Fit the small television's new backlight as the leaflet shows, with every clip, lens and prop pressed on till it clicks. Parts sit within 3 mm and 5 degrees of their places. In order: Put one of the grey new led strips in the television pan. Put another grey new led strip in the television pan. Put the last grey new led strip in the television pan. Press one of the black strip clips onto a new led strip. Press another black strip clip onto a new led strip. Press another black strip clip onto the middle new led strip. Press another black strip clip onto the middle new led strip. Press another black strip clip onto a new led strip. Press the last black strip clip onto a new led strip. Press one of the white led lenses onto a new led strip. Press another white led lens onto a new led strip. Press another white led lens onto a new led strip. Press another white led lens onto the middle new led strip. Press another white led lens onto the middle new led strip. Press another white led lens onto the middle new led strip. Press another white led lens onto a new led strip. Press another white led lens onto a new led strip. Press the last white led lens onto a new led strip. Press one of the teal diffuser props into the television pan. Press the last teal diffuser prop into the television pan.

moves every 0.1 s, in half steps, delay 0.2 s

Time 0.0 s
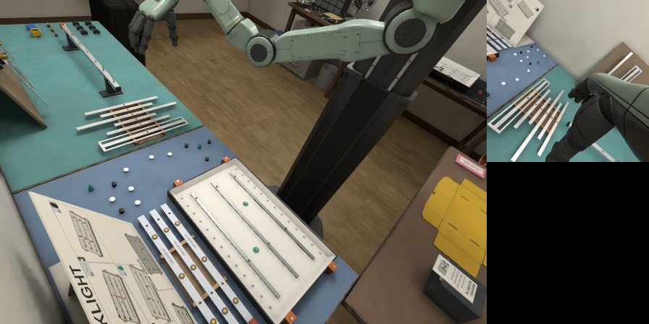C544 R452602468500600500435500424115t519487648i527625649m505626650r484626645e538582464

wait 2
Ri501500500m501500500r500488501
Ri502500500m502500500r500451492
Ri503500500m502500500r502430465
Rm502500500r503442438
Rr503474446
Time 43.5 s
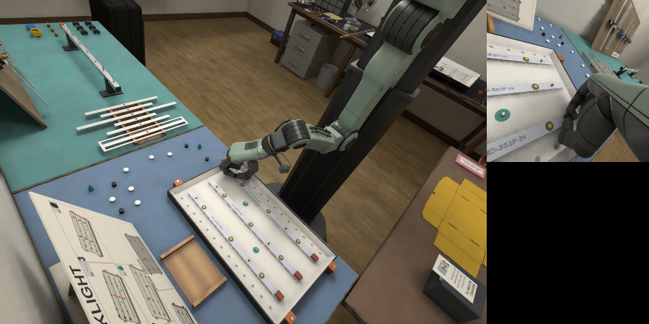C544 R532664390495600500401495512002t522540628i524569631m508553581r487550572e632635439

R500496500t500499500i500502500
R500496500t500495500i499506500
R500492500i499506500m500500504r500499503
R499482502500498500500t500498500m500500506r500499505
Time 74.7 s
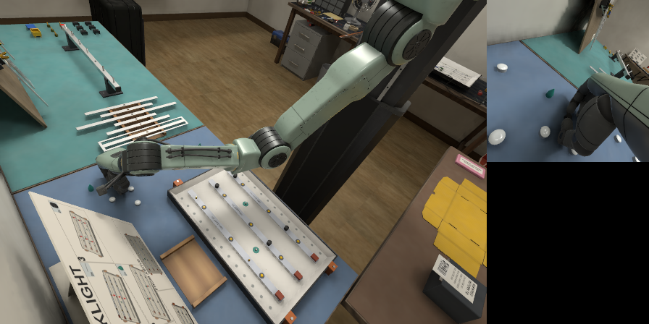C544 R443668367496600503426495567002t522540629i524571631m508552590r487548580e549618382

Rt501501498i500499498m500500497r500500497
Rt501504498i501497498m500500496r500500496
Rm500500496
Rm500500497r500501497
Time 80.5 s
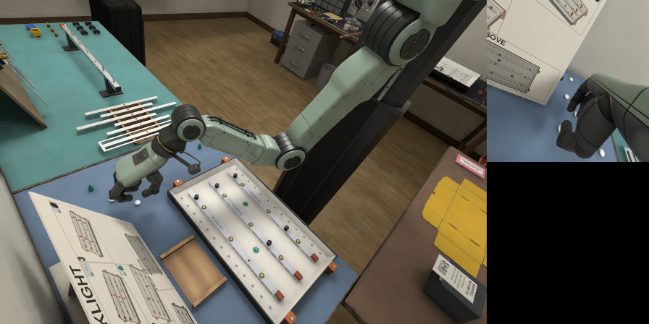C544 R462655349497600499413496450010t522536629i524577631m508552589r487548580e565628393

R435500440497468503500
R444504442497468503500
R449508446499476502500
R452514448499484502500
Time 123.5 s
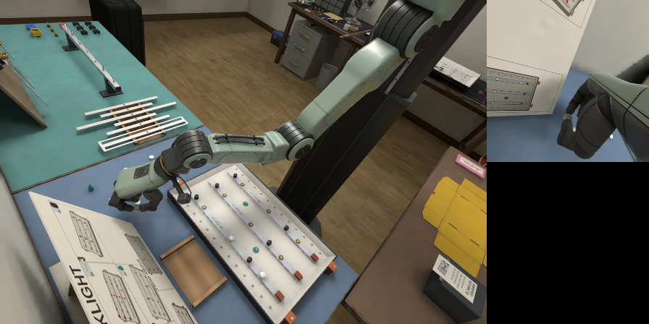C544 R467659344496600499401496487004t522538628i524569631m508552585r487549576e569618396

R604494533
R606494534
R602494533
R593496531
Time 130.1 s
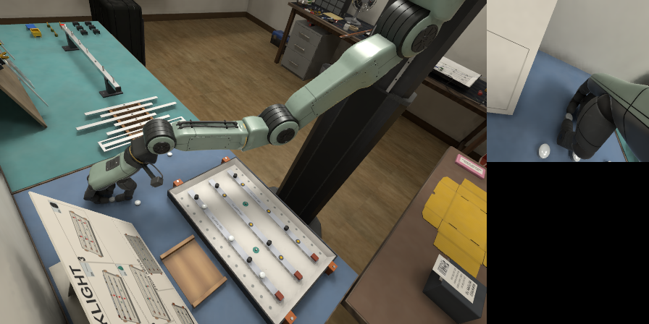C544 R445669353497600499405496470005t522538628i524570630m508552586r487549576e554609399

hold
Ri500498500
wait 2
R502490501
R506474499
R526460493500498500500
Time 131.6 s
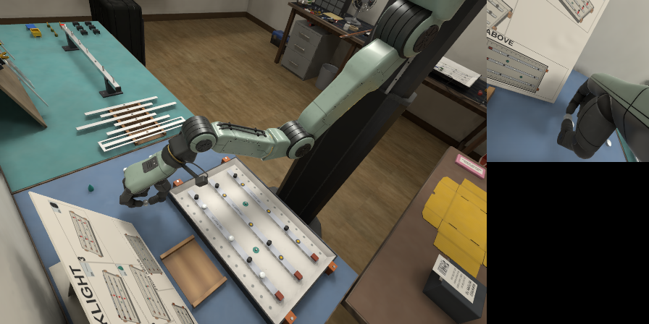C544 R472658347496600499408496461004t522538628i524570631m508552585r487549576e575623402

R603500475501488498500
R603500475501486498500
R605498475500486497500
R605498475500488497500
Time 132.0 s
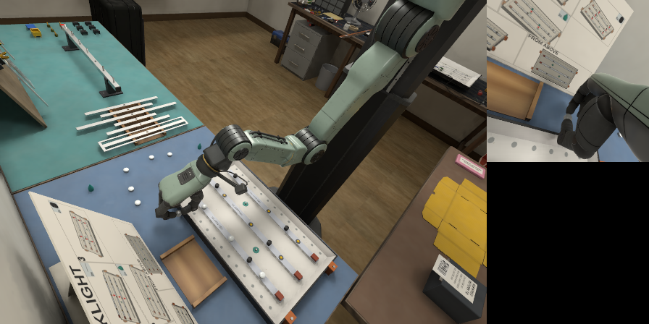C544 R495657342496600499412496452004t522538628i524570631m508552585r487549576e590629406

R604500476500488497500
R604500476500486497500
R603500475500486497500
R603500475501486498500
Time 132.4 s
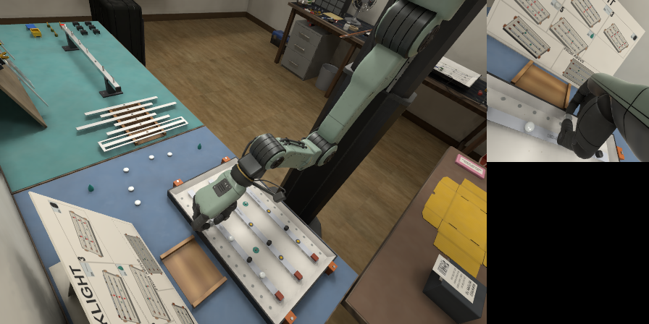C544 R518657336496600498417496444004t522538628i524570631m508552585r487549576e602633411

R605500475501488498500
R605498475500488497500
R600500475500488497500
R592500479
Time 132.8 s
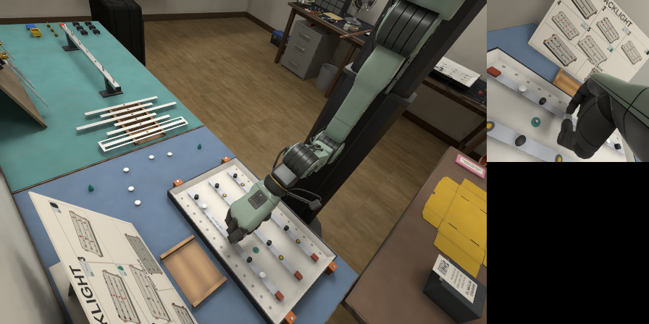C544 R541656331496600499423496437004t522538628i524570631m508552585r487549576e612635417

R579502482
R558504485
R536506491
R518504494
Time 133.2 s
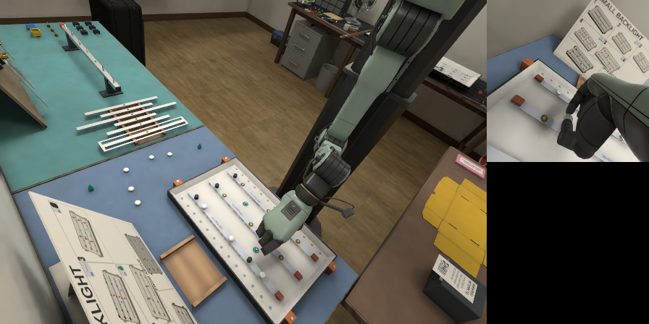C544 R561656326497600498426496433004t522538628i524570631m508552585r487549576e616635422

hold
hold
hold
R502506491
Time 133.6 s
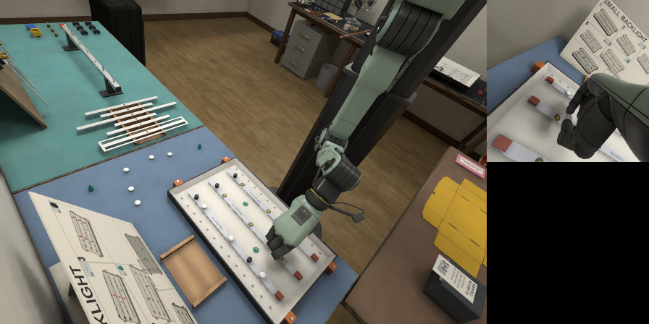C544 R566657325497600498426497433004t522538628i524570631m508552585r487549576e617635422

R503516484t500503500i500498499m500500499r500500499
R501522486
R502522491
R501518496
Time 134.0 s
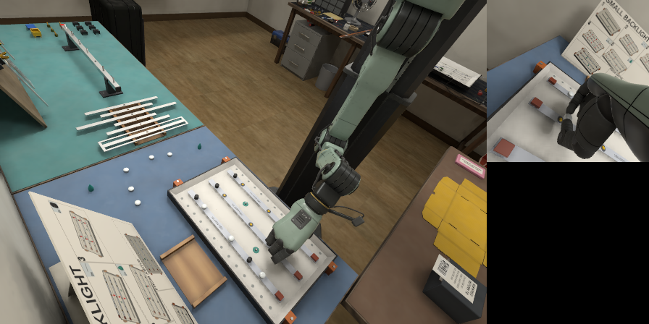C544 R566659323497600498426497433003t522539629i524570631m508552585r487549575e617635422

R500516500
R500512500
R500510500
hold
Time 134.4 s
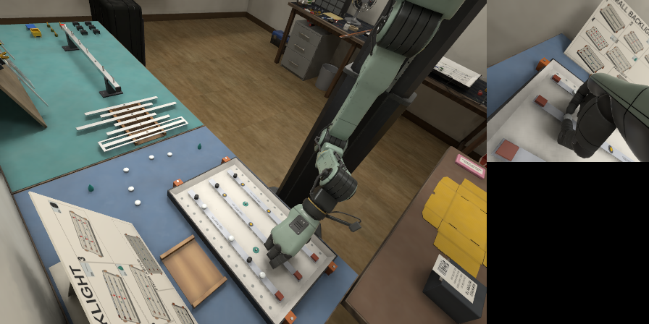C544 R566663322497600498426497433003t522539629i524570631m508552585r487549575e617635422

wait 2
R500502500t500501500i500499500
R500500500t500500501i500499500
R500498500t500499500i500501500
R500498500
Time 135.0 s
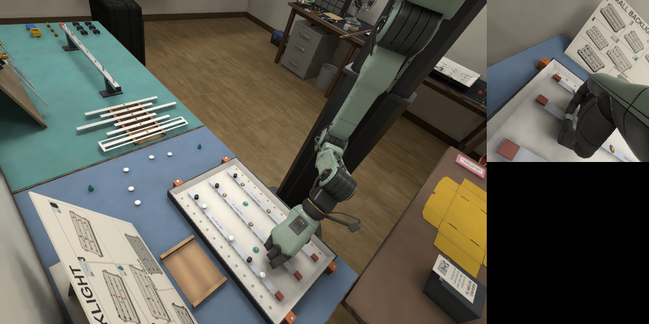C544 R567664322497600498426497433003t522539629i524570631m508552585r487549575e617635422

R500498500t500499499i500501499
R500496500t500498500i500502500
R500496500t500495500i499505500
R500494500i499507500m500500503r500500502
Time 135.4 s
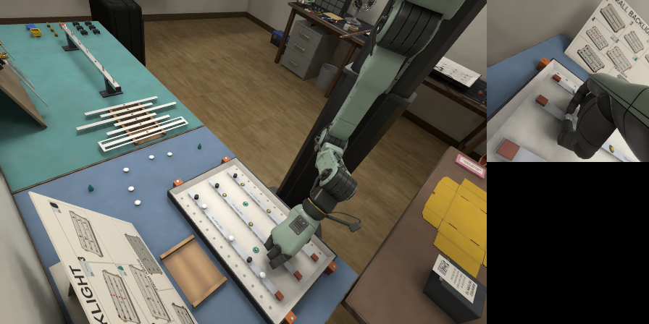C544 R567663322497600498426497433005t522538628i524571630m508552585r487549575e617635422

R497484500t500498500m500500504r500500504
R490474502
R466470514t501501500m499500502
R439474525r500500501
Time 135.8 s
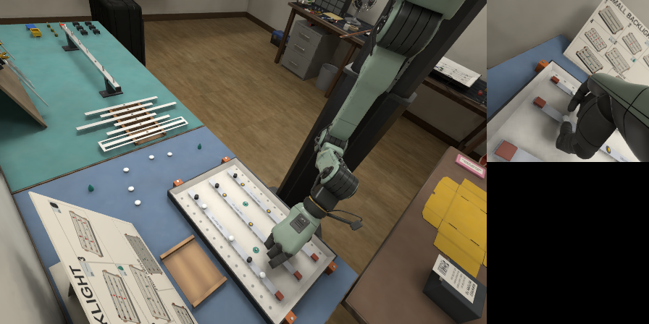C544 R566661322497600498426497433012t522534629i523578630m508552588r487549578e617635422

R417480533
R406488537
R402494539r500500501
R400496538
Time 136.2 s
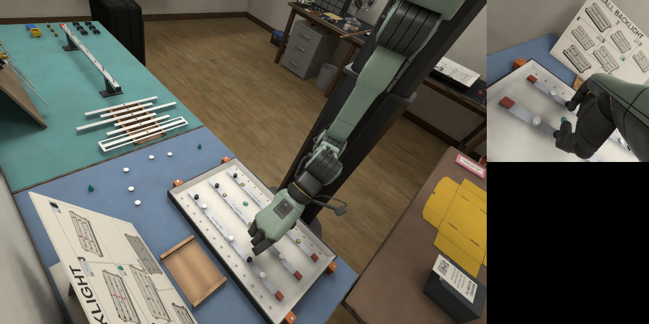C544 R552656328498600498426497433012t523534629i523578630m508552589r487549579e615635419

R400498538
R402498539
R403500540
R403500540
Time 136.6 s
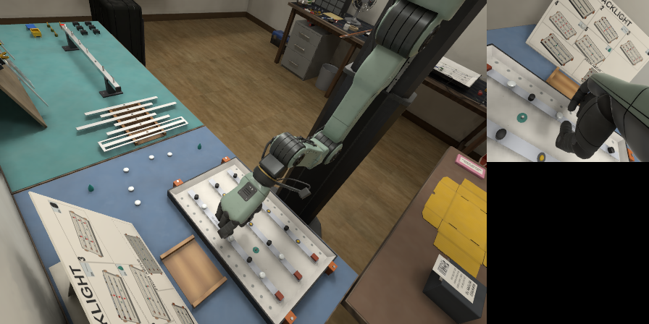C544 R530655336498600498426497432012t523534629i523578630m508552589r487549580e608634415

R404498543
R404498546
R405500547
R406500550
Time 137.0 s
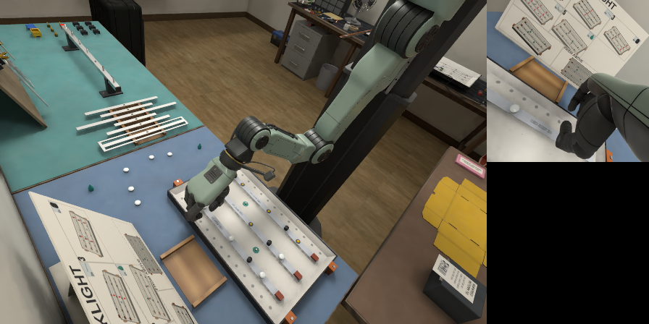C544 R508655346498600498426497432012t523534629i523578630m508552589r487549580e597632412

R409498552
R409498555
R411498556
R412498558
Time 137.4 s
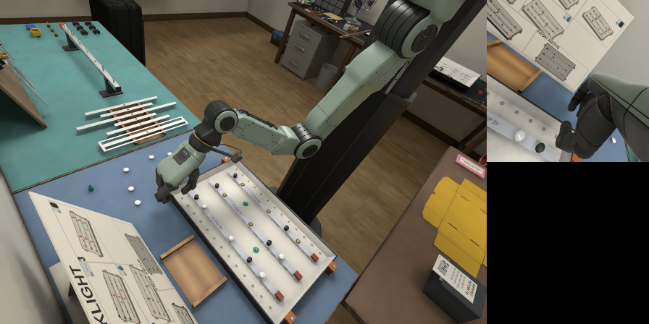C544 R487655357498600498426497432012t523534629i523578630m508552589r487549580e584629411

R413498560
R413500560
R413502560
R415504557
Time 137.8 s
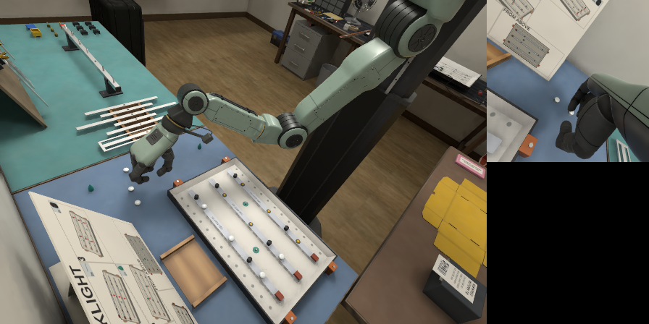C544 R467655370498600498426497432012t523534629i523578630m508552589r487549580e570623413

R423510554
R436516544
R460524527
R484526510
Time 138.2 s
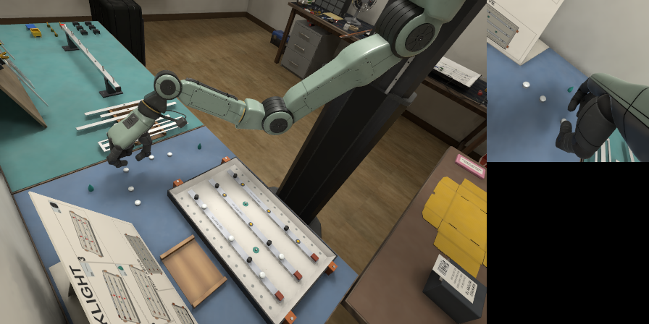C544 R450657383499600498426498432012t523534629i523578630m508552589r487549580e555613417

R497516500
hold
hold
R502512488
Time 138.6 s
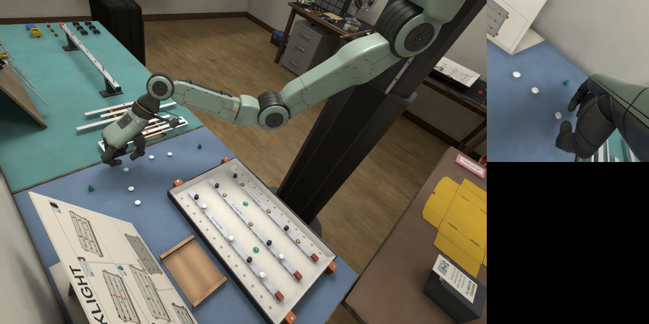C544 R446661385498600498426497433012t523534629i523578630m508552589r487549580e551610418

R501522480
R501530480
R500530487t499502500i500498500
R499526494t500505500i501495500
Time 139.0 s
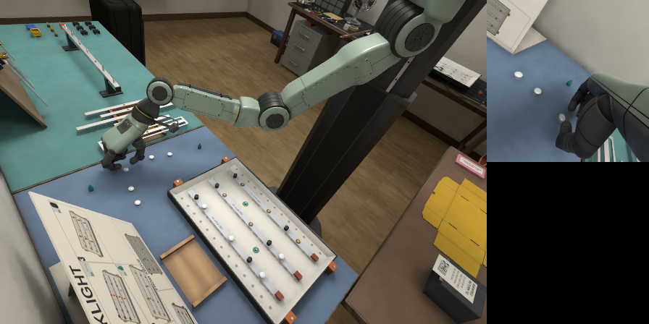C544 R446664382498600498426497433012t523534629i523578630m508552589r487549580e551610417

R500516500
R500508500t500503500i500495500
Ri500495500
Ri500495500
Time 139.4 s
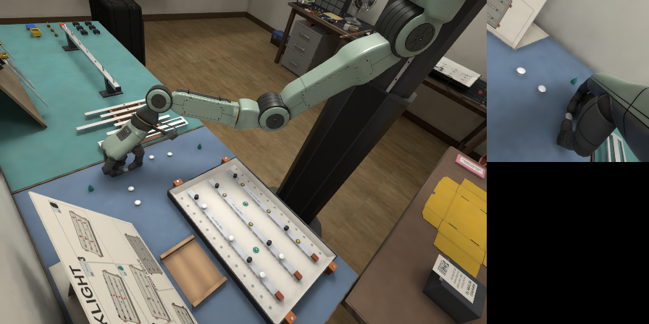C544 R445668381498600498426497433006t523538629i524574630m508552589r487549580e551610417

Rt500502500i501495500
Rt500499499i500499499r500500499
Rt500500499m500500498r500500497
Rt500502499i500498499m500500497r500500496
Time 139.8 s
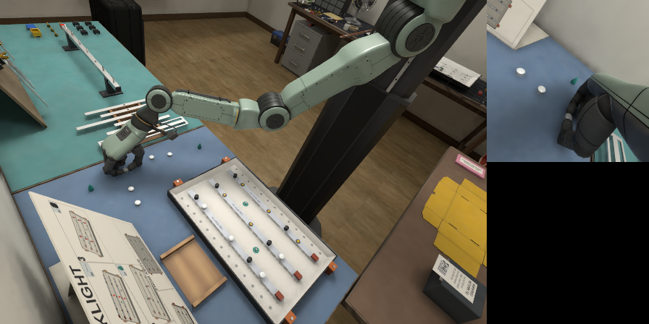C544 R445668381497600498426497433003t522539629i524570631m508552589r487549580e551610417

Rm500500497
R502502501m500500497r500500498
R502490501t500501500
R506476499
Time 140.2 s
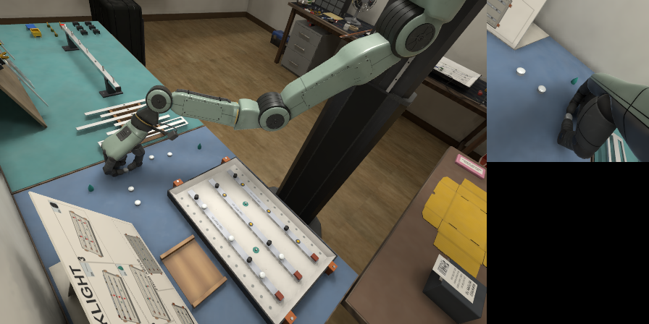C544 R445668381497600498426497433003t522539628i524570630m508552586r487549576e551610417

R516456493
R531446484i500499500
R555454473m500500501
R578470460
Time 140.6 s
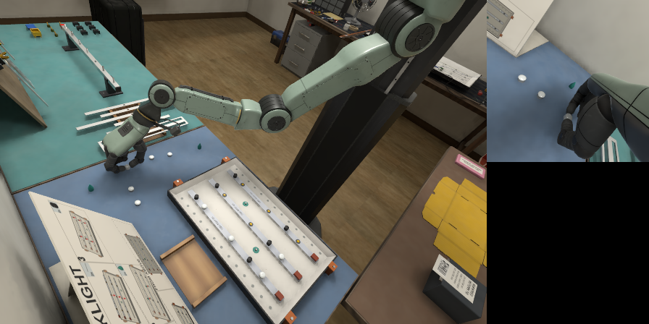C544 R448662380497600498426497433003t522539628i524570630m508552584r487549575e553612416

R589484454
R591494455
R592500456r500500501
R595502459
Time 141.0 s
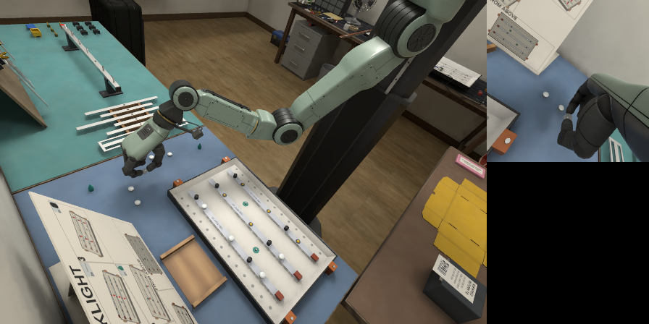C544 R465656372497600498426496433004t522539628i524570631m508552585r487549575e565620414

R595502461
R597502463
R597500466
R598502468
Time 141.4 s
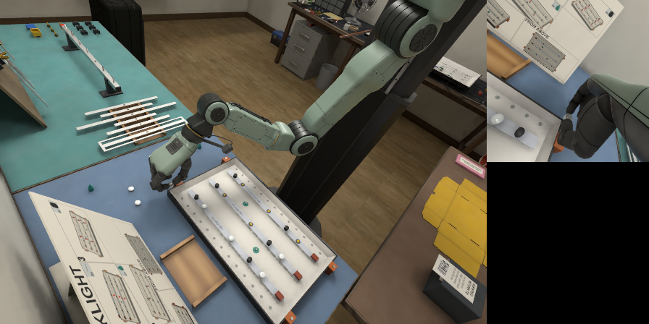C544 R485656363497600498426496433004t522539628i524570631m508552585r487549576e581628413

R598502471
R601502474
R601502477
R600502478
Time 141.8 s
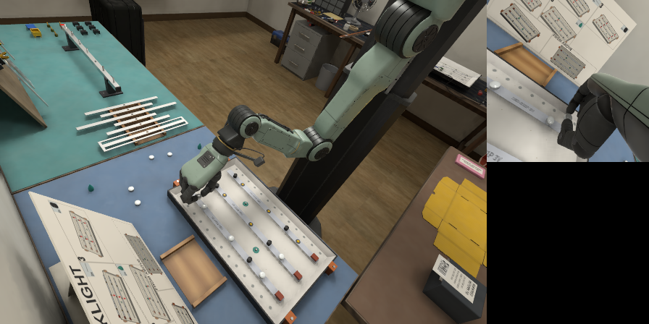C544 R507656356497600498426496433004t522539628i524570631m508552585r487549576e597633415

R597502478
R597502478
R588502481
R575504484
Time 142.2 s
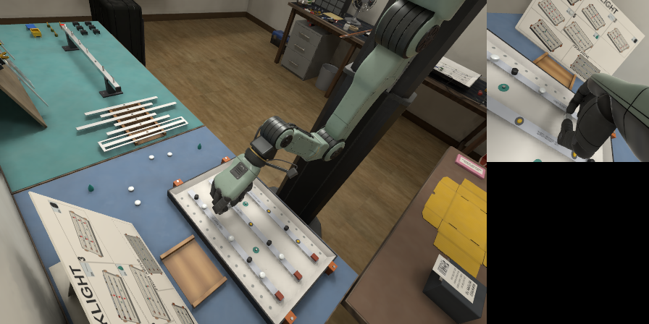C544 R529656351497600498426496433004t522539628i524570631m508552585r487549576e612635421

R553504489
R532506492
R514504496
hold
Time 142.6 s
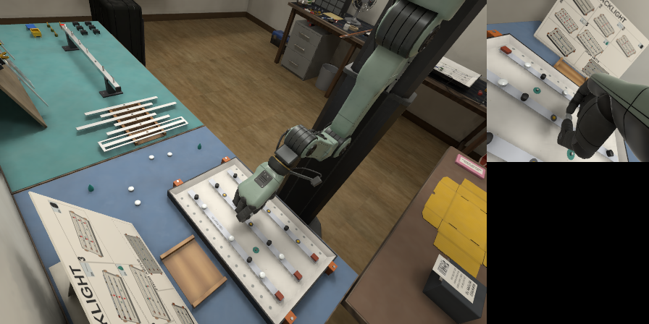C544 R544657349497600498426497433004t522539628i524570631m508552585r487549576e621635427

R500500500
hold
R501502498t501501500
R502508491t501502500i501498499r500500499
R501516486m500501499
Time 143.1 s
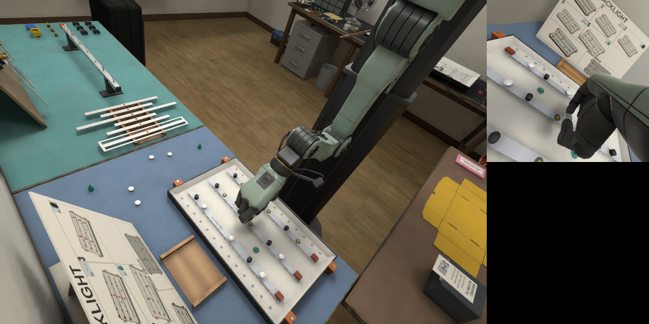C544 R545657348497600498426497433004t522539628i524570631m508552585r487549576e622635428

R501522486i500497499
R502524491t500502499r500500499
R501520496
R500516500
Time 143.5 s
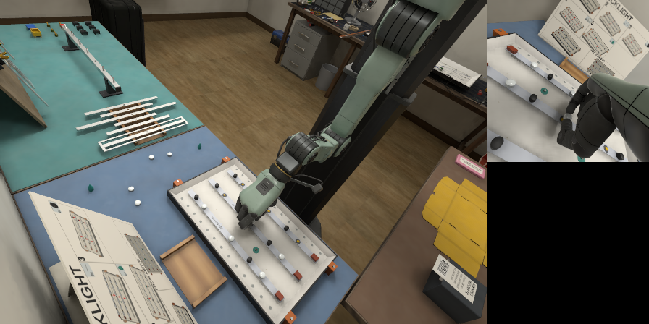C544 R545661345498600498426497433004t523539629i524570631m508553584r487549575e621635428

R500512500
R500508500
R500508500
hold
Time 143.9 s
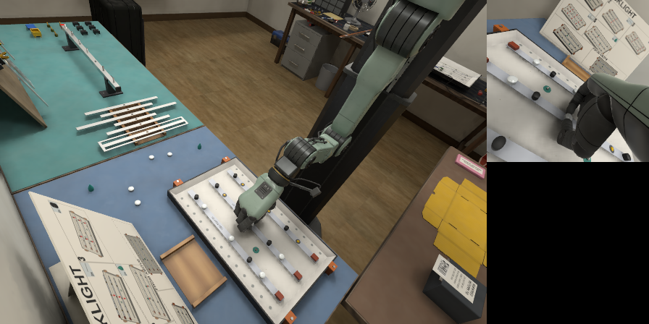C544 R545664345497600498426497433003t523539628i524569631m508553584r487549575e622635429

hold
R500504500t500501500i500499500
R500502500t500501500i500499500
R500500500t500499500i500501500
R500498500t500499500
Rt500499500i500502500
R500498500t500498500
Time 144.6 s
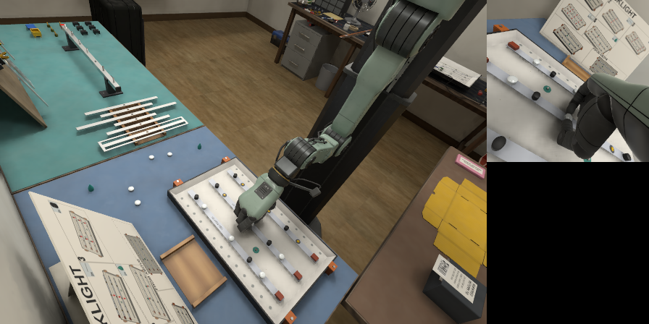C544 R545664345497600498426497433005t522538628i524570631m508553584r487549575e622635429

R500496500t500495500i499505500
R499492502t500496500i499507500m500500502r500500503
R496482502t500499500m500499504r500500504
R490474502
R462472508500502500500m500500503r500500502
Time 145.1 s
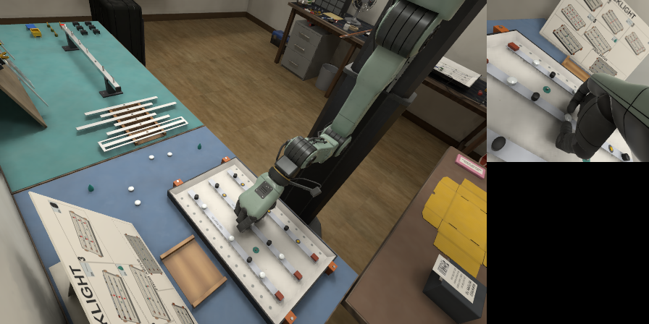C544 R545663345497600498426497433012t522533628i524575631m508553584r487549575e622635429

R433472516500506500500
R410480522500510500500r500500501
R397490525500512500500m500500501
R396494527500514500500
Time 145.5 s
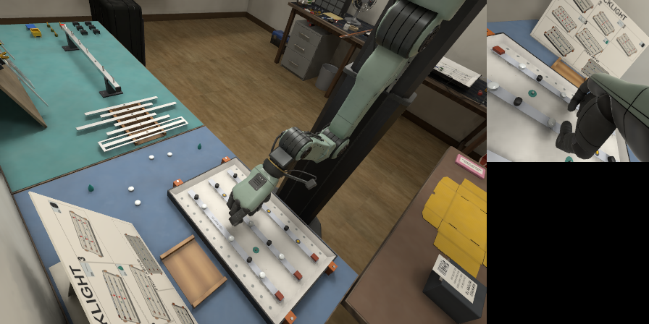C544 R537657347497600498425497434012t522534628i523578631m508552589r487549579e617635424

R396496527502514501500
R393498527502514501500
R393500527502514501500
R395500525500514503500
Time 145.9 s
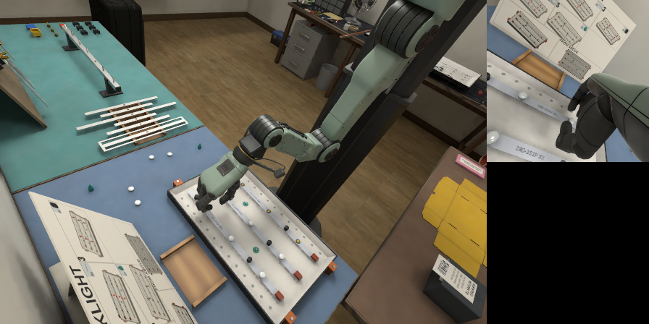C544 R514655353498600498419497442012t522534628i523579631m508552589r487549579e604634416

R395500525500514503500
R395498525500514503500
R395498525500514503500
R395502525500514503500
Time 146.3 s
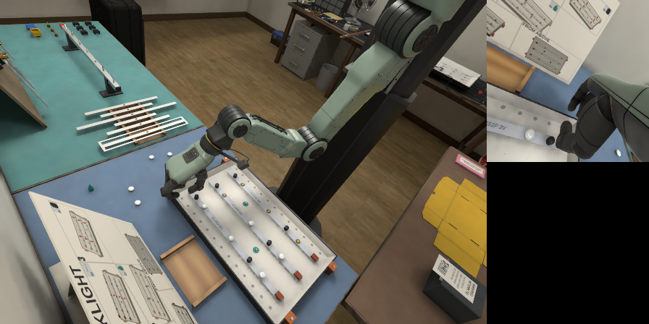C544 R491655359498600499413498451012t522534628i523579631m508552589r487549579e589630411

R397506525500514503500
R407510523500510503500
R421516518
R450524511500502503500
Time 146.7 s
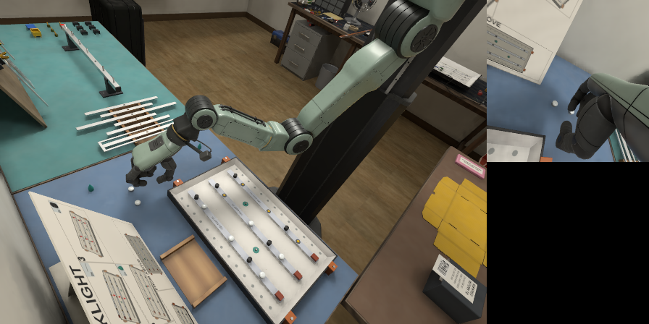C544 R467656365498600499409498460012t522534628i523579631m508552589r487549579e572623409

R478528505
R496518499
hold
hold
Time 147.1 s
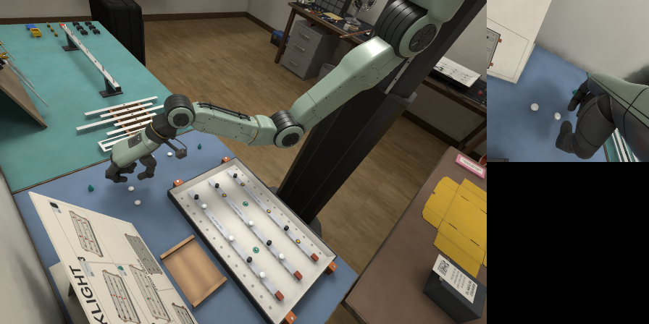C544 R455661368498600499408498462012t522534628i523579631m508552589r487549579e564619409

hold
R498512490
R495522481
R497528482
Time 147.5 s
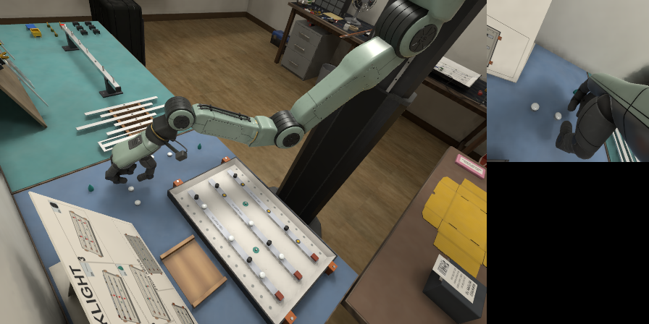C544 R455661368497600499408497462012t522534628i523579631m508552589r487549579e565619409

R498530490t500501501i500498500
R498526496t500505501i501495500
R498516499
Ri501495500
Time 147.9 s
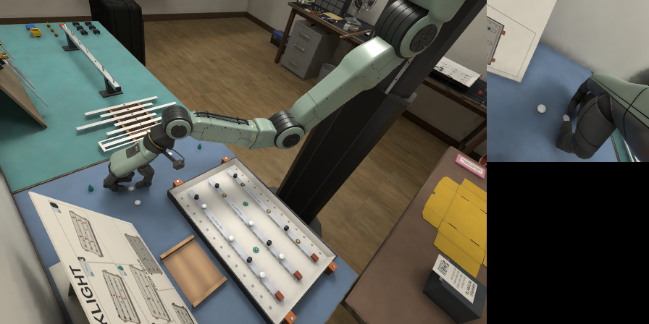C544 R455667364497600499408497462012t522534628i523578631m508552589r487549579e564618407

Rt500502500i500495500
Ri500495500
Rt500502500i500495500
Rt500498500i500499500
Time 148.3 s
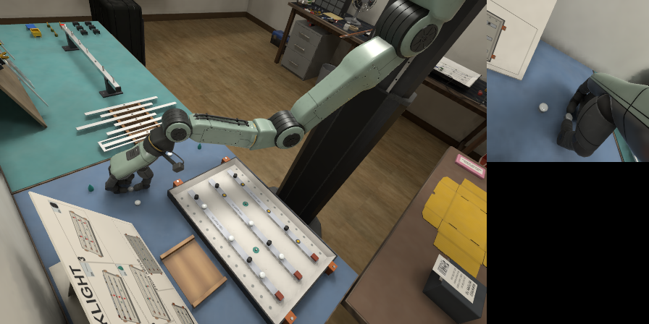C544 R454668364497600499408497462005t522538629i524572631m508552589r487549579e564618407

Rt500500499i500499499m500500499r500500499
Rm500500497r500500497
Rt500502500i500498500m500500496r500500496
hold
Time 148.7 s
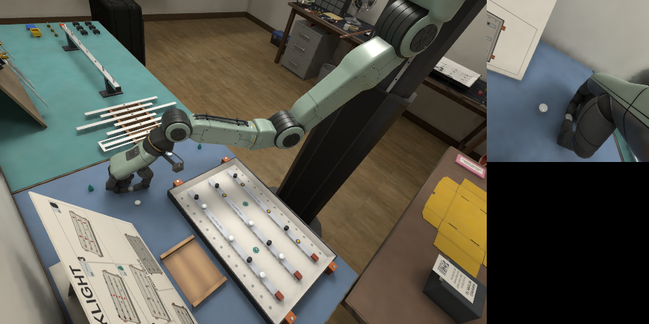C544 R454668364497600499408496462004t522538628i524570630m508552589r487549579e564618407

R502492501t500501500m500500498
R504478501
R517458495
R534448489
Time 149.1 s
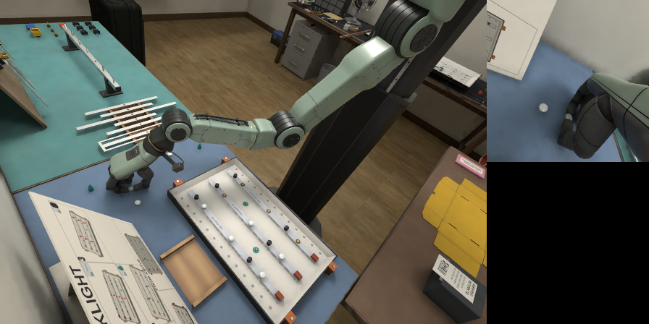C544 R454668364497600499408497462004t522538629i524569631m508552585r487549575e564618407

R561458482
R586478480
R597490488
R600494501500496497500
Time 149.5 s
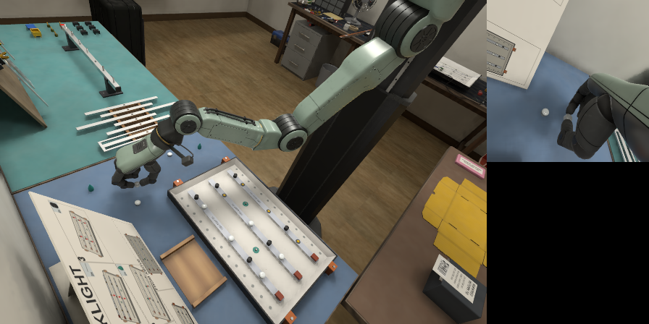C544 R462659362496600499408496462004t522538629i524569631m508552585r487549575e569621407

R602498513500488497500
R602500521500480497500m500500501
R600500522501476498500
R599498524501474498500
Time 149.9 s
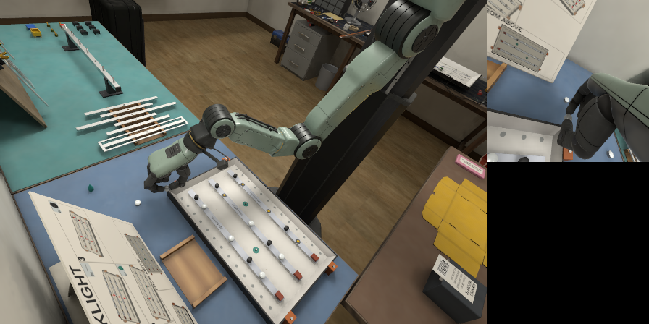C544 R483657362496600499409496458004t522538629i524569631m508552585r487549575e586629411

R599498524501474496500
R598500522501474496500
R589500520500478497500
R575502519500484497500
